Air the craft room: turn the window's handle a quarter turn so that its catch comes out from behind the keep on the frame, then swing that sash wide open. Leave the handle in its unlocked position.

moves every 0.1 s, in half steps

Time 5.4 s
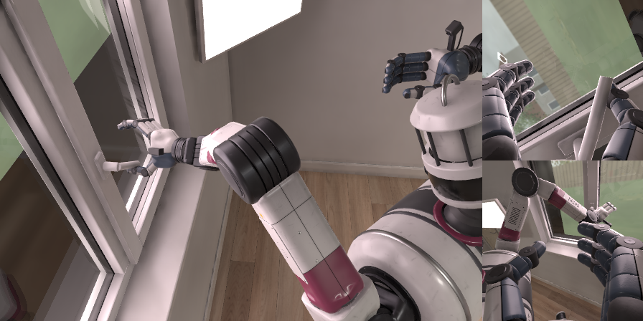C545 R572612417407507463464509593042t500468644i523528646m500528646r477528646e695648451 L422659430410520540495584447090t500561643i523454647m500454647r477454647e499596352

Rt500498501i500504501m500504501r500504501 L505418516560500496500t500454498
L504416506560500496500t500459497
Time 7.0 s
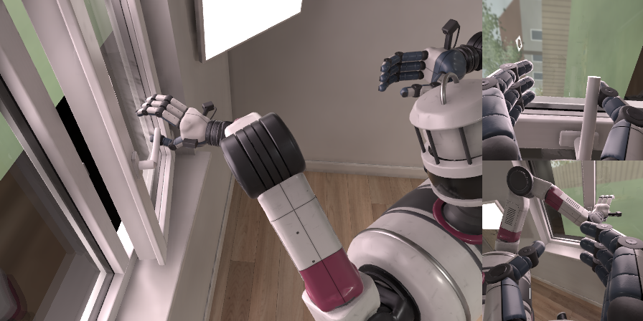C545 R570612418407506463464512593047t500467645i523531647m500531647r477531647e695647451 L440644431403500525500600499078t500550645i523454647m500454647r477454647e501595352

R451496519480500497500 L559500512502480500500
R432494528474502496500 L547514511502484500500
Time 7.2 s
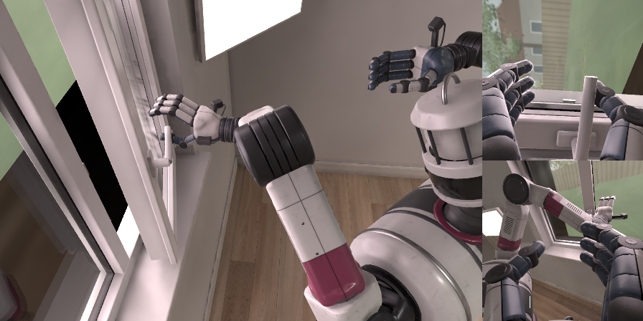C545 R564612421407505463464520591047t500467645i523531647m500531647r477531647e691643453 L445645432402500519500600500071t500542645i523454647m500454647r477454647e505596357

R414494535470504494500 L533530510500488500500
R402496538464504494500 L524546507500492500500t500481496
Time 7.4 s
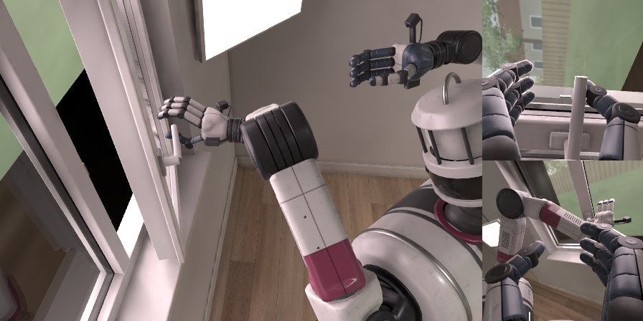C545 R557611424407503463465529589047t500467645i523531647m500531647r477531647e685637456 L448648433401500516500600500061t500532644i523454647m500454647r477454647e507598362

R394500541462506494500 L524542507t500490498
R390502541462508496500 L529522510500498498500t500509501
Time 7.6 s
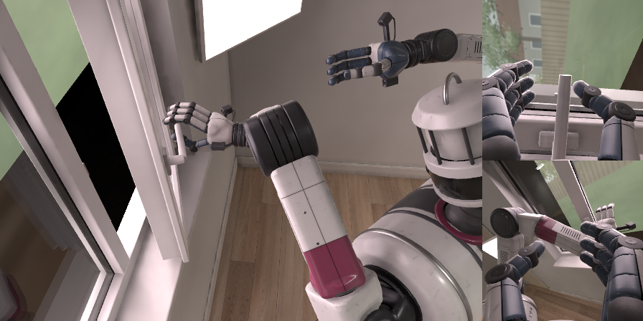C545 R542611429406500465468545583047t500467645i523531647m500531647r477531647e676632460 L451653434401500514500600500051t500523642i523454647m500454647r477454647e508600366

R392504537462508496500 L545502513t500521503
R392508533462510496500 L565498516t500523502
